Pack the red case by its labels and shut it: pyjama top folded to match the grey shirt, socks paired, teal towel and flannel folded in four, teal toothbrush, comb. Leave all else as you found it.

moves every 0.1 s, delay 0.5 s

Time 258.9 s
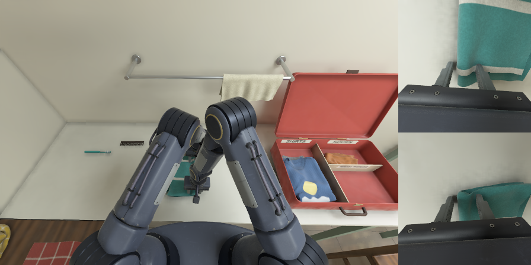C550 R495702324487599500401487499044e518567315 L494702367488599500401488499044e488581321 E500550

R500501499 L499501499
L499501499
R500502499 L499502499
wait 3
R500501499500500499494 L500501499500501500494
hold
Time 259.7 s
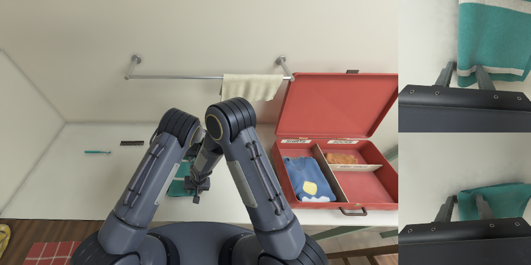C550 R495702324487599500401487499044e518567315 L494702367488599500401488499044e488581321 E500550

hold
hold
hold
L500502499
R500501499500500500494 L500502499500500500493
hold
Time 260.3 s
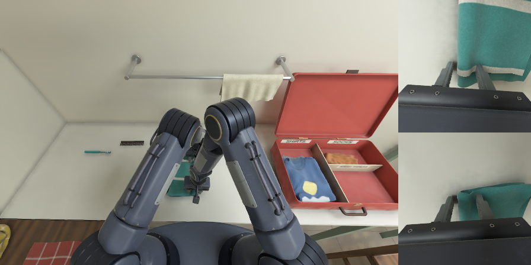C550 R495702324487599500401487499044e518568315 L494702367488599500401488500044e488582321 E500550

R501501499500500499497
hold
R501502499500500499494 L501502499500500499493
hold
hold
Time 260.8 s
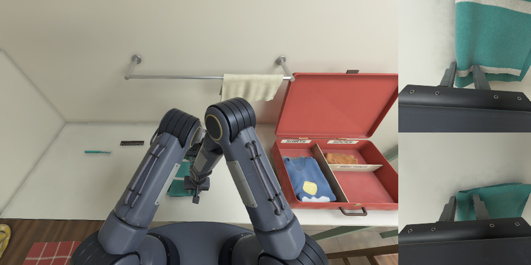C550 R495702324487599500401487499033e518568316 L494702367487599500401487500032e488582321 E500550

hold
R501502499500500500492 L501503499501500499492
hold
L501502499
hold
R502502499500500499490 L501502499500500499490
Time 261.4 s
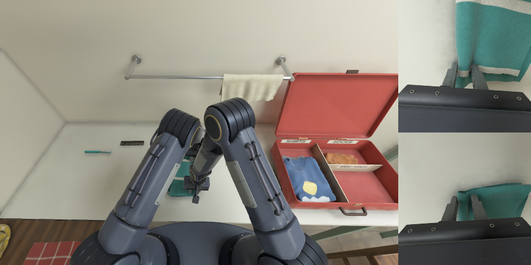C550 R494702325487599500401487499027e518568315 L494702367487599500401487500027e488582321 E500550

R502502499500500499490 L501502499500500499490
R501502498
hold
R501502498500500499491 L501502499500500500492
R501502499500500499491 L501502499500500500492
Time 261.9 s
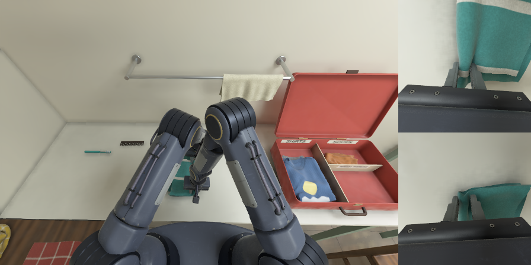C550 R494702325487599500401487499022e518568316 L494702367487599501401487499022e488582321 E500550

R501502499500500500491 L500502499500500499494
L500502499500499499494
R501503498500500500492 L501503499500499499494
R501502498500500499492
R501502498499500499492 L501502499
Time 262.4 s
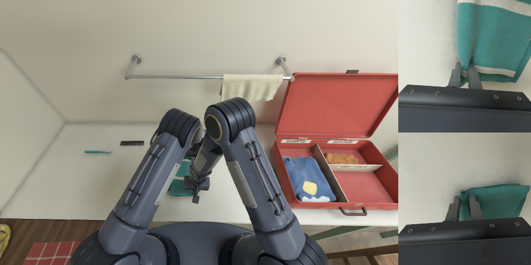C550 R495702325487599500401487499018e518567315 L494702367487599500401487500012e488582321 E500550

hold
hold
hold
R501502498
hold
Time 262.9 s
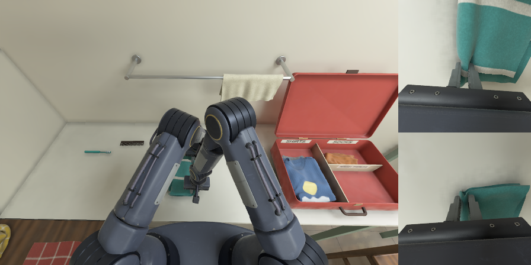C550 R495701325487599500401487499015e518567315 L494702367488599500401488499012e488582322 E500550

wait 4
R498497498500500499500 L499497499
R495492498500500498500 L497492499500500499500
R493489498 L495488499500500498500
R492487499500500498494 L494485499501500498500
R492485499500500497494 L494483499501500498500
R492483499500500497494 L494482499500500497500
R492481499500500498500 L493481500
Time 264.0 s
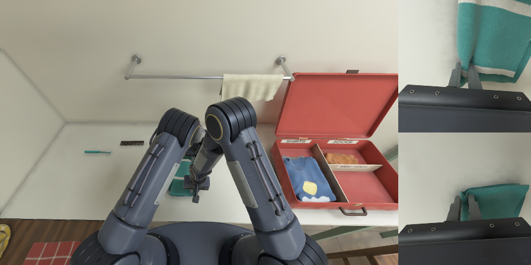C550 R494701325487599500401487499013e518566315 L494702367488599500401488499012e487581321 E500550

R492480499500500497500 L492479500500500498500
R494479499500500497500 L492478499500500497500
R494478498500499497500 L491477499500499497500
R495476499500498498500 L490474499500498498500
R496474499500496498500 L490473500500496498500
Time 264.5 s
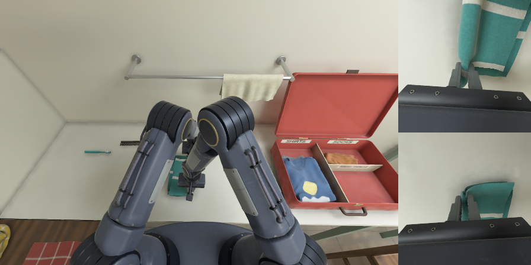C550 R490694324492600500400492499011e514561307 L491694367492600500400492499012e482574320 E500550

R497470499500495498500 L488470499500495498500
R497469499500494498500 L487469499500495499500
R497470499500494498500 L489469499500494499500
R498471499500494498500 L490470499500493499500
R500474500500491499500 L492473499500491499500
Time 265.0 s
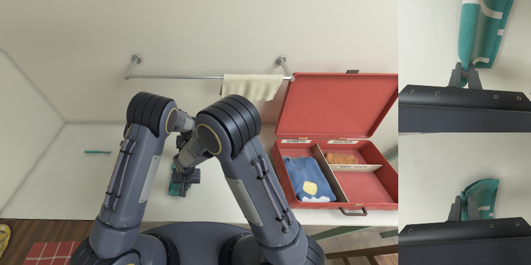C550 R487682324497600500400497498011e514553298 L486682367496600500400496498012e474564317 E500550

R503478500500488499500 L495478498500489499500
R509480502500485499500 L498480498500485500500
R515482504500483500500 L498482497500483500500
R521484506500481500500 L499483496500481500500
R525485506500481500500 L498485495500481500500
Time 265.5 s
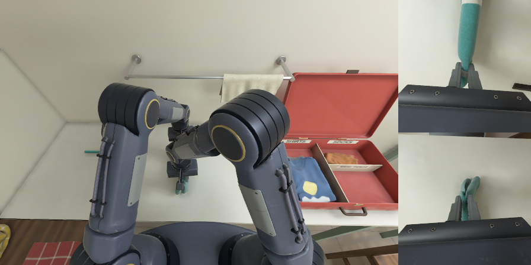C550 R485666324500600500401500488011e520545290 L480666367499600500401499488012e467554310 E500550

R528485508500481500500 L499485494500481500500
R529487508500482500500 L499486493500482500500
R527488508500482500500 L499488493500482500500
R526487509500482499500 L499488493500482500500
R524488509500482499500 L501488492500482500500
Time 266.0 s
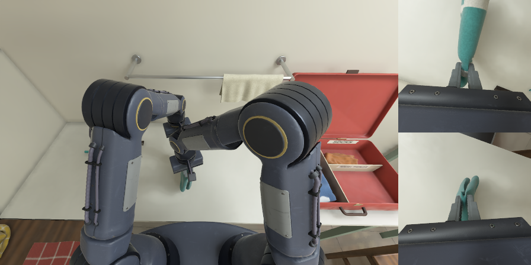C550 R491656326501600500408500461011e531540289 L478656366500600500408500461012e466549304 E500550

R521488509500482500500 L502488492500482500500
R519489508500483500500 L503489491500483501500
R519489509500483499500 L503489490500483501500
R518490509500483499500 L505489490500483500500
R517490509500484500500 L506490490500484500500
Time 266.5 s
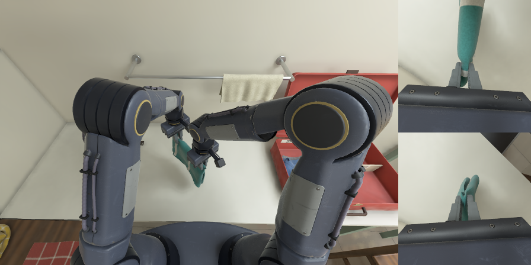C550 R506648331500600500426500432010e546537289 L477649363500600500426500432012e468545299 E500550

R516490509500484500500 L507491489500485500500
R515491508500485500500 L508491489500485500500
R514492508501486500500 L508492489500486500500e510498488
R513493509501487500500 L508492489500486500500
R512493508500488499500 L508493489500487500500
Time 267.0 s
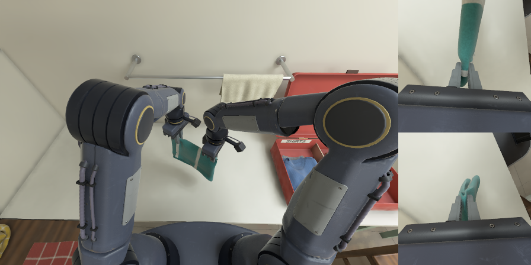C550 R516643337501600500452500412010e555537288 L479643358500600500452500412012e471542292 E500550

R512493508500488499500 L508494489500488500500
R511494507500489500500 L507494490500489500500
R509495507500490500500 L507494491500490500500
R508495506500490500500 L507495491500491500500
R507496505500492500500 L506497492500492500500
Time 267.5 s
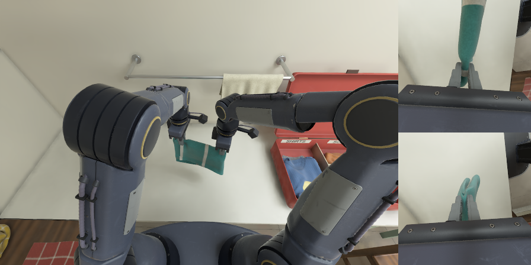C550 R524638342500600500477500403010e562537287 L483638353500600500477500403011e475540286 E500550

R504497503500495500500 L503498495500495500500
hold
R500500499 L499499499
hold
hold
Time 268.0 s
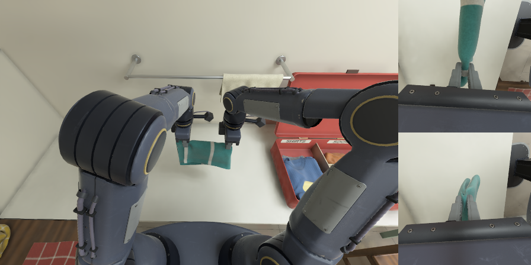C550 R530635346500600500497500400010e565538288 L487635348500600500497500400011e477539280 E500550

hold
R499499498
R498499498
hold
hold
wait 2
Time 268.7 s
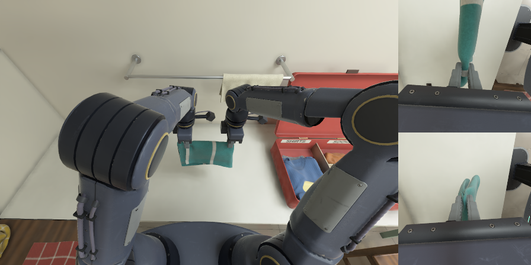C550 R531635348500600500501500400010e565538288 L488635347500600500501500400011e478538279 E500550

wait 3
B500498500
B500493500
B500486500
B499478500
B499471500
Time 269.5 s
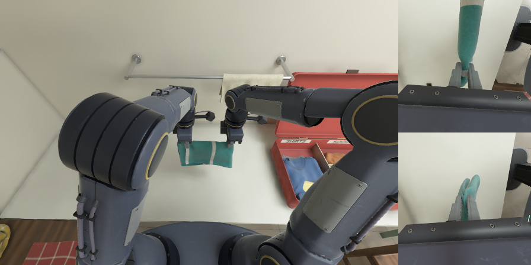C550 R531635347500600500501500400010e565538288 L488635347500600500501500400011e478538279 E500550

L502499498 B499464500
B499457500
B498452500
B498446500
B498442499
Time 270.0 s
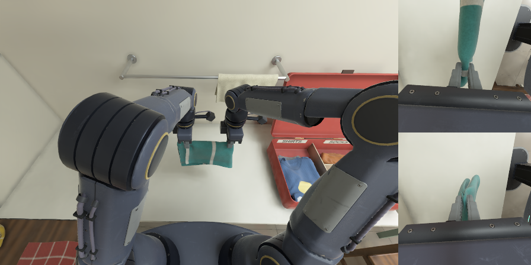C550 R531635347501600500501500400010e564538288 L489635347500600500501500400011e477538279 E500550

B498438499
B498434500
B498431500
B498430500
B498428500
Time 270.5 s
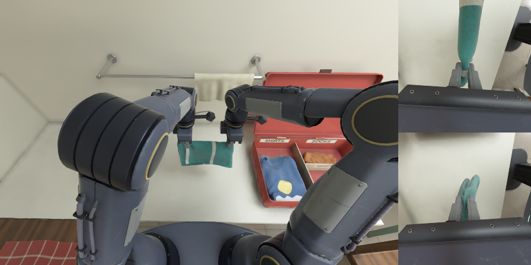C550 R531635347500600500501500400010e562538288 L489635347500600500501500400011e475538279 E500550

B497428499
B497428499
B498427500
B498430500
B498434500
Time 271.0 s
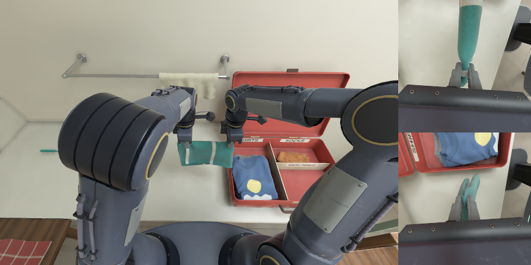C550 R531635347500600500501500400010e561538288 L488635347500600500501500400011e474538279 E500550

B498436500
B498441499
B498446499
B498450500
B499456500
